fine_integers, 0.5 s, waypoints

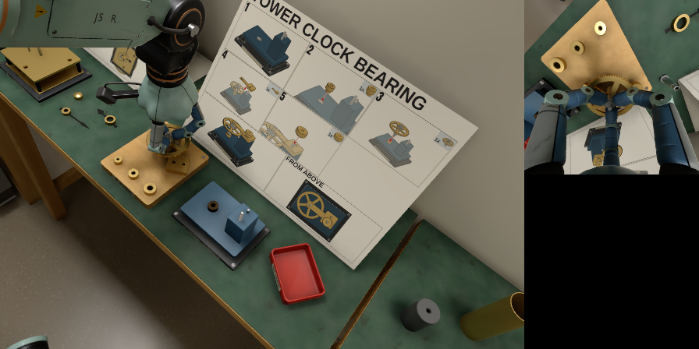R 499 241 52, 0 0 -100, 64 77 0, 10, tips 0 -16 132, 10 5 132, -11 6 132. Base. Camera 361 -188 612, 39 44 -81, 88 -43 19
49922,24065,5197,10690,29502,-3,1013,0,-1553,13186,993,537,13232,-1089,590,13198,0,0,0

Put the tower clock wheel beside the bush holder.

49934,24094,4442,10692,29499,-2,0,0,-1152,12933,394,186,12782,-489,239,12746,-16,0,0
